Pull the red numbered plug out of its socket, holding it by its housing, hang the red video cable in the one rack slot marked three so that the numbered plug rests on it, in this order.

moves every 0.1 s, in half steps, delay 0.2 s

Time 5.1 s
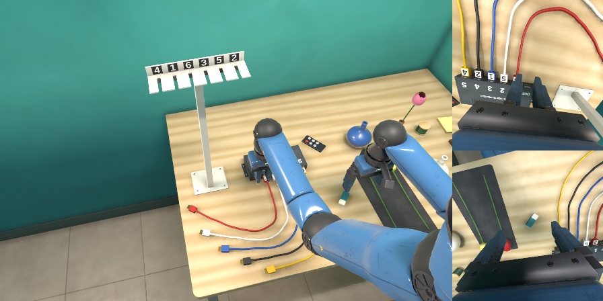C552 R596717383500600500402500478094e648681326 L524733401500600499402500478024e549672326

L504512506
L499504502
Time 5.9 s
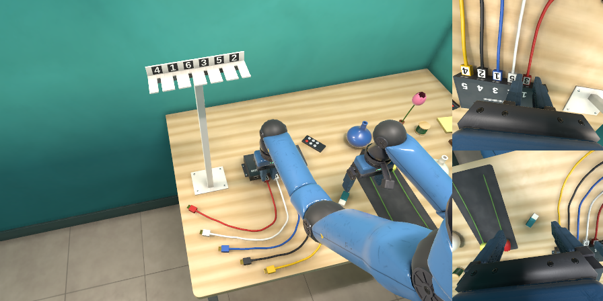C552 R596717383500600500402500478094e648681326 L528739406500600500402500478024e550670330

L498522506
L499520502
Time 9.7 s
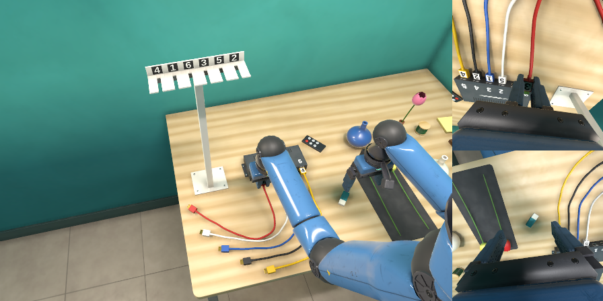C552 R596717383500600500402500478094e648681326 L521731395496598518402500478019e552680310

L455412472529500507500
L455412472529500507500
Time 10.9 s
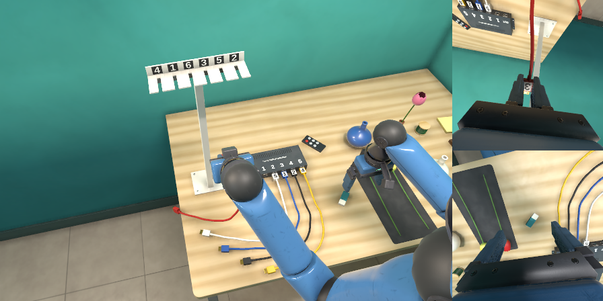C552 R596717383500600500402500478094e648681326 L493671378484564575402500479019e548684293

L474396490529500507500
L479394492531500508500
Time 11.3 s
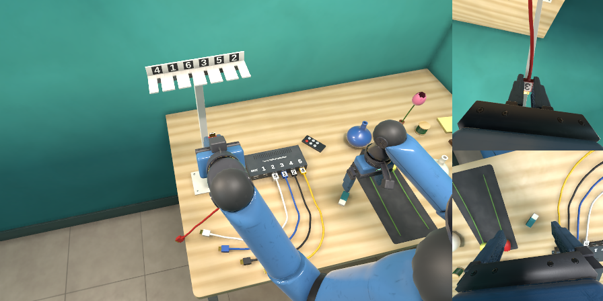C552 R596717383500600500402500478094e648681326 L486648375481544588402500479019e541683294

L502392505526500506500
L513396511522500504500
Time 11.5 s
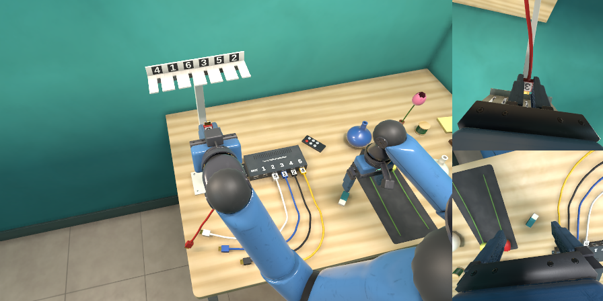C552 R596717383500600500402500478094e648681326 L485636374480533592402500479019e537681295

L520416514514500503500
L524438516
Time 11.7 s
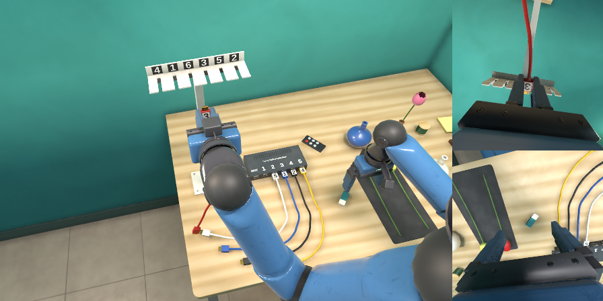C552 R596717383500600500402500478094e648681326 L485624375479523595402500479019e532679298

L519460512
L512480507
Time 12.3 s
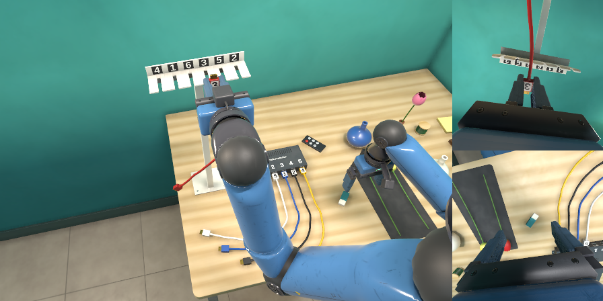C552 R596717383500600500402500478094e648681326 L490609378479517596402500479019e525673306

hold
hold
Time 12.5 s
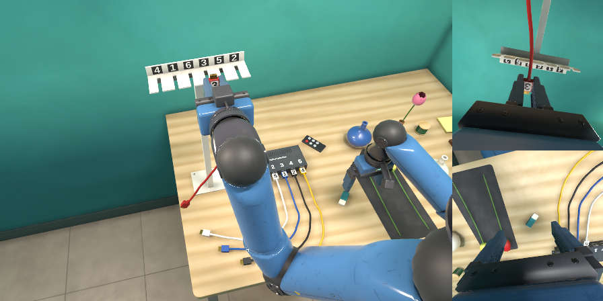C552 R596717383500600500402500478094e648681326 L490609378479517596402500479019e525673306

hold
hold
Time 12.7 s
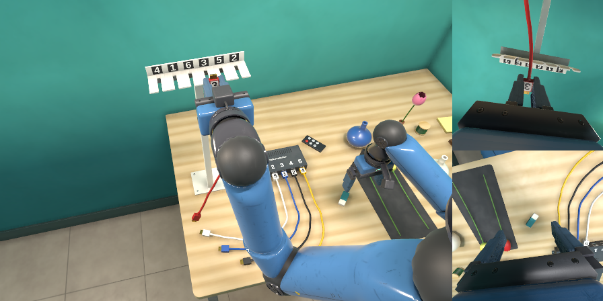C552 R596717383500600500402500478094e648681326 L490609378479517596402500479019e525673306

hold
hold
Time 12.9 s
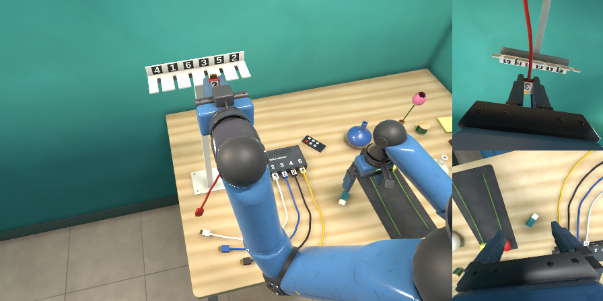C552 R596717383500600500402500478094e648681326 L490609378479517596402500479019e525673306

hold
hold
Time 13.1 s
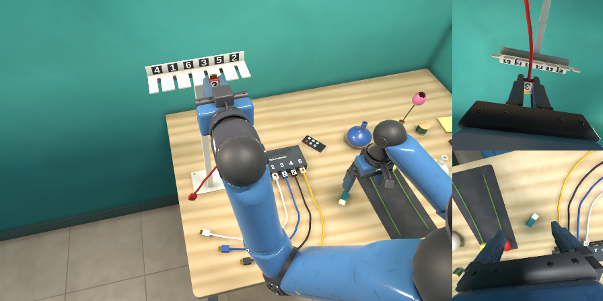C552 R596717383500600500402500478094e648681326 L490609378479517596402500479019e525673306

L491506522
L484512545
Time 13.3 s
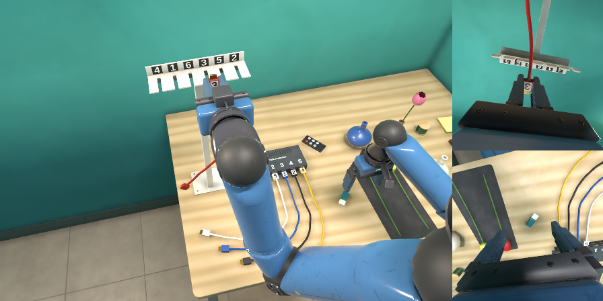C552 R596717383500600500402500478094e648681326 L490609378479517596402500479019e525673306

L487512551500498500500
L489508545
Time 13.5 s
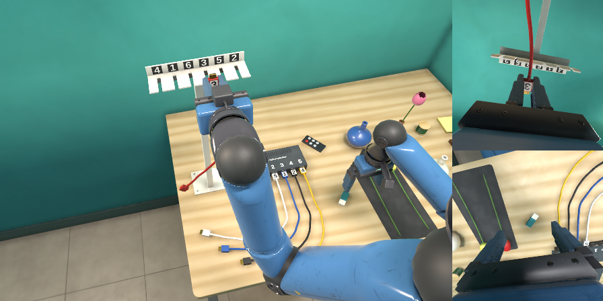C552 R596717383500600500402500478094e648681326 L489609380479517596402500479019e525673306

L491504539
L493504536
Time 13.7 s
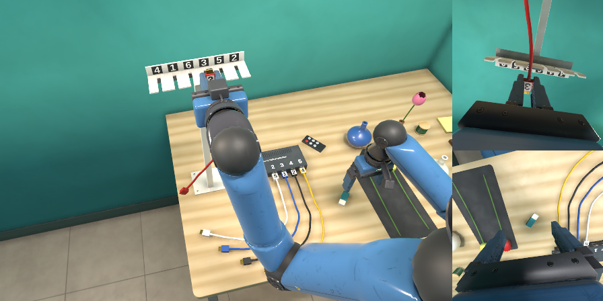C552 R596717383500600500402500478094e648681326 L487611386479518596402500478019e526673308

L492506531
L494508528
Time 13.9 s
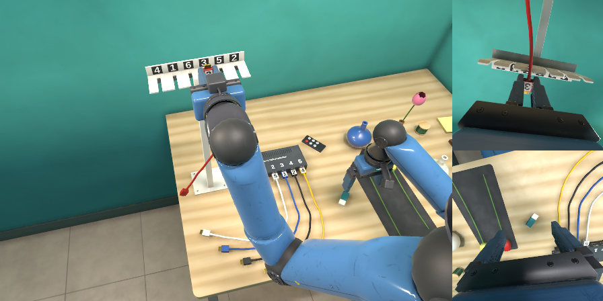C552 R596717383500600500402500478094e648681326 L486612391478518596402500478019e527672311

L495508518
L500508506
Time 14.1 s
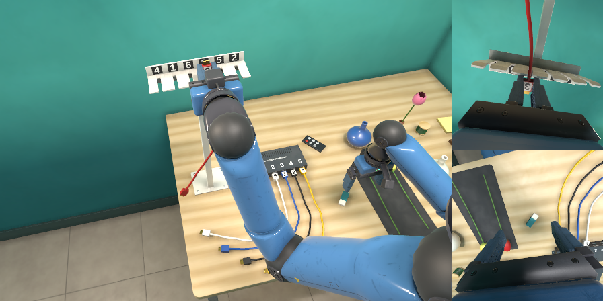C552 R596717383500600500402500478094e648681326 L485612394478518596402500478019e527672312

L502506501
hold
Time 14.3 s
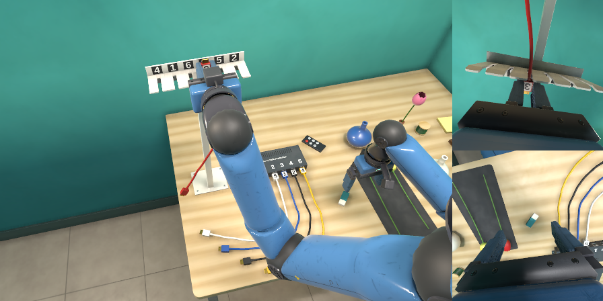C552 R596717383500600500402500478094e648681326 L485613397478518596402500478019e527672313

hold
hold
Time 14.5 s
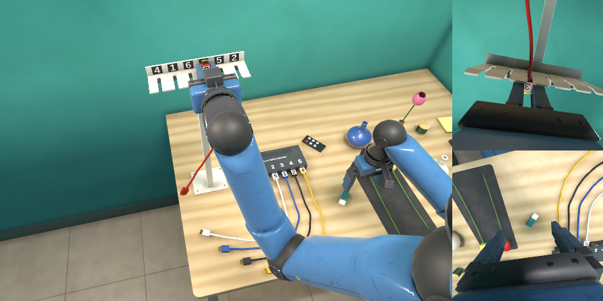C552 R596717383500600500402500478094e648681326 L485614397478517596402500478019e528672312

hold
hold
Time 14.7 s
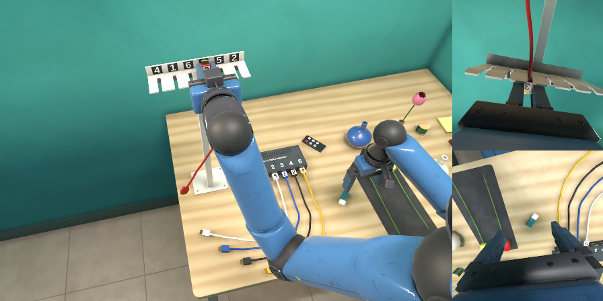C552 R596717383500600500402500478094e648681326 L485614397478517596402500478019e528672312

L501498498500500500515
hold
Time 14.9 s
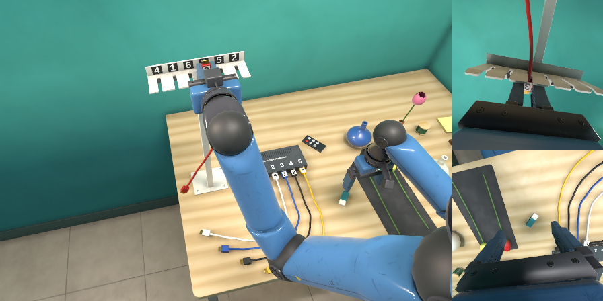C552 R596717383500600500402500478094e648681326 L485614397478517596402500478019e528672312

hold
L500500500
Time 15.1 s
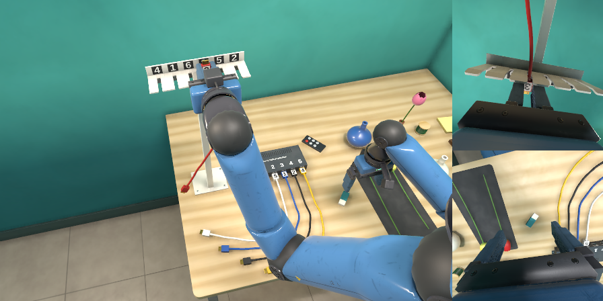C552 R596717383500600500402500478094e648681326 L485614397478518596402500478019e528672312

hold
hold
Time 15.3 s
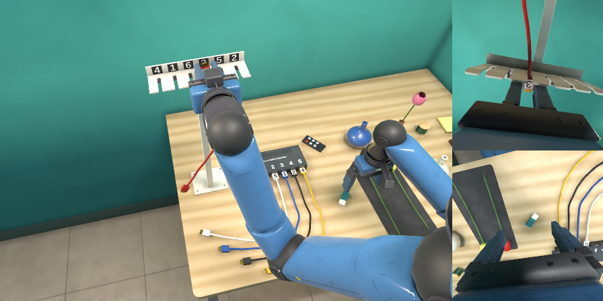C552 R596717383500600500402500478094e648681326 L485614397478517596402500478033e528672312

L501498498500500500516
L505494482
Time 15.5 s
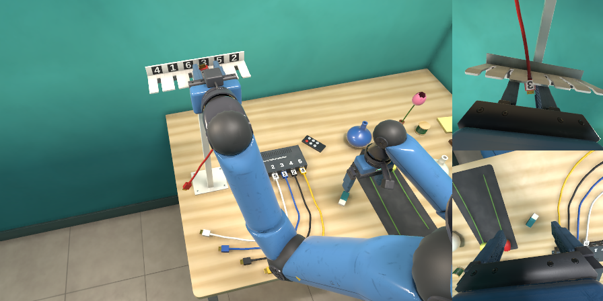C552 R596717383500600500402500478094e648681326 L485614397478517596402500478034e528672312

L508488462500500500522
L513484439
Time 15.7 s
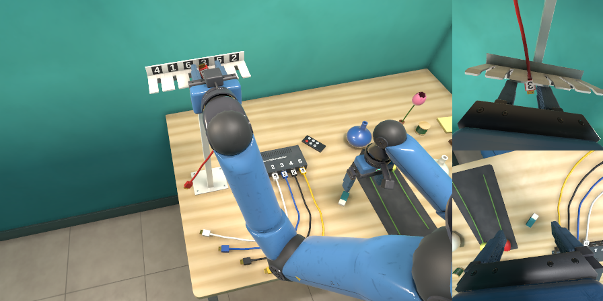C552 R596717383500600500402500478094e648681326 L485614397478518596402500478048e528672312

L518482421500500500516
L516486425
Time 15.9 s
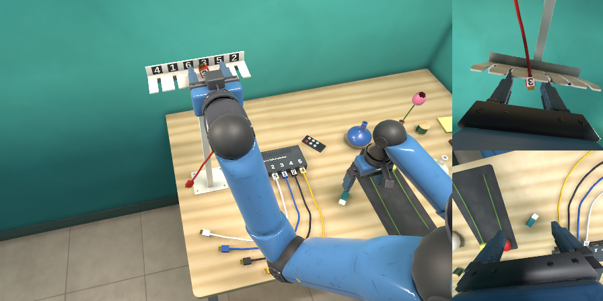C552 R596717383500600500402500478094e648681326 L486613393478517596402500478064e527673311

L512490440
L509494467
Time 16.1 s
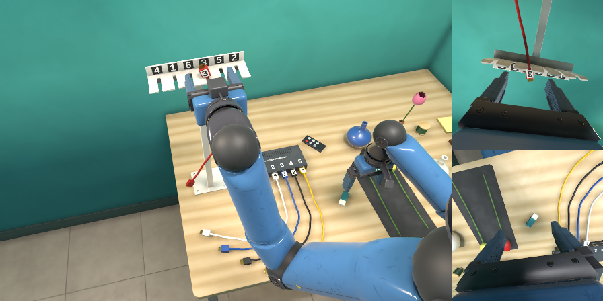C552 R596717383500600500402500478094e648681326 L487611384478517596402500478080e527674307

L504498491
L500500500
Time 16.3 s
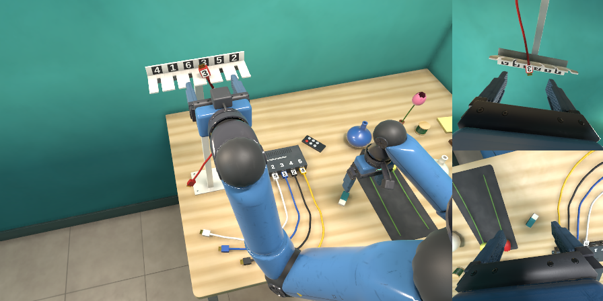C552 R596717383500600500402500478094e648681326 L489610377478517596403500478080e526674305

hold
hold
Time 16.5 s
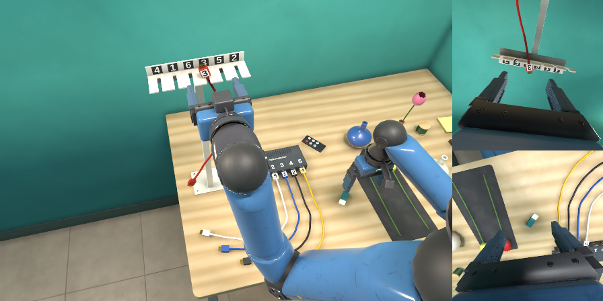C552 R596717383500600500402500478094e648681326 L489610376478517596402500478080e526674304

hold
hold
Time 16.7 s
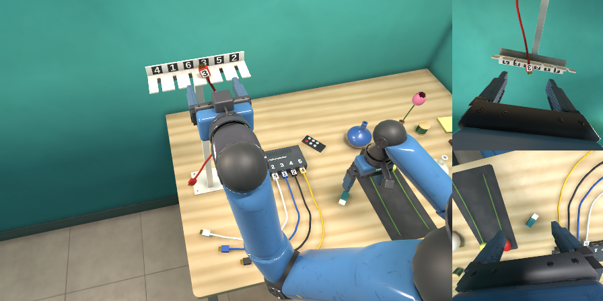C552 R596717383500600500402500478094e648681326 L489610376478518596402500478080e526674304

hold
hold
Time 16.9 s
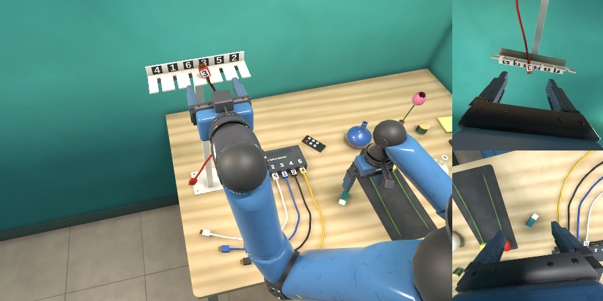C552 R596717383500600500402500478094e648681326 L489610376478518596402500478080e526674304

hold
L501498498
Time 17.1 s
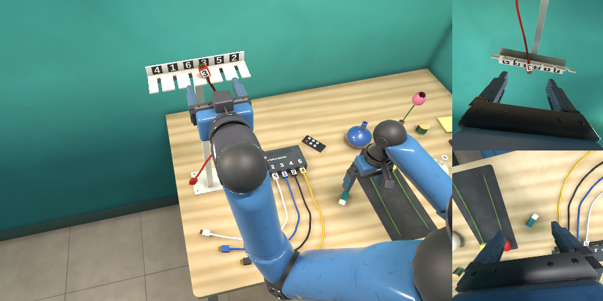C552 R596717383500600500402500478094e648681326 L489610376478518596402500478080e525674304

hold
hold
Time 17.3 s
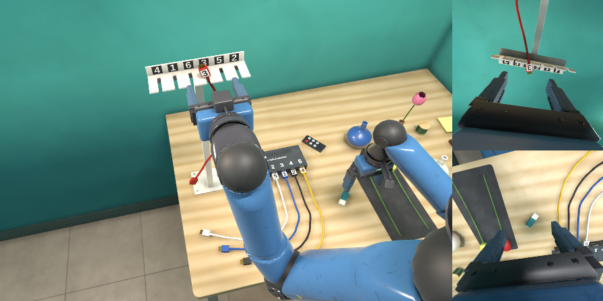C552 R596717383500600500402500478094e648681326 L489610376478518596402500478080e525674304

L500500500
hold
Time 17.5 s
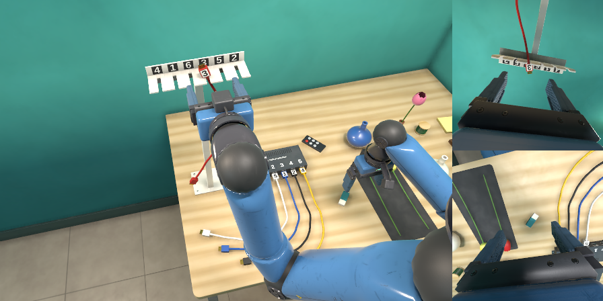C552 R596717383500600500402500478094e648681326 L489610376478518596402500478080e525674304

hold
hold
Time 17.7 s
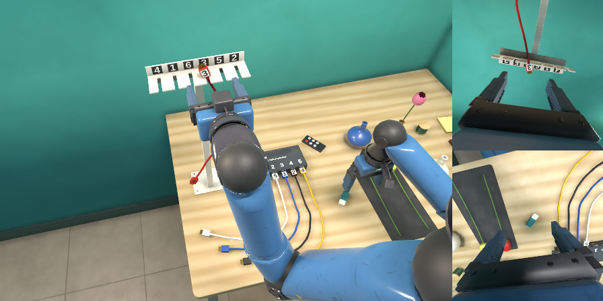C552 R596717383500600500402500478094e648681326 L489610376478517596402500478080e525674304

hold
hold
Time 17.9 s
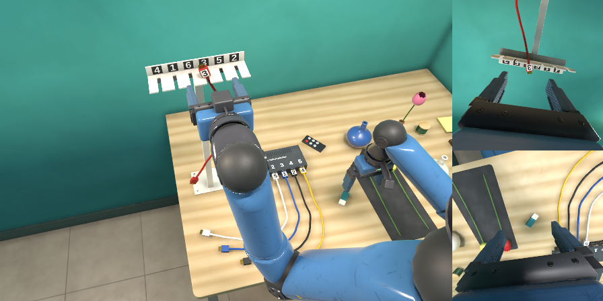C552 R596717383500600500402500478094e648681326 L489610376478518596402500478080e525674304

hold
hold
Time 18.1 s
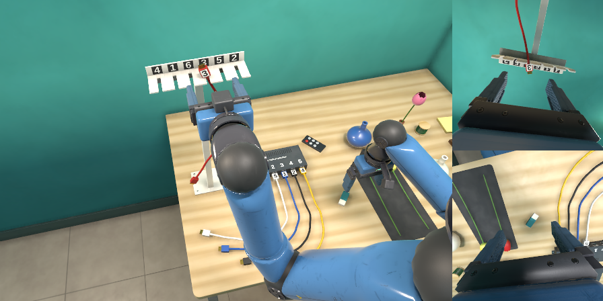C552 R596717383500600500402500478094e648681326 L489610376478518596402500478080e525674304

done
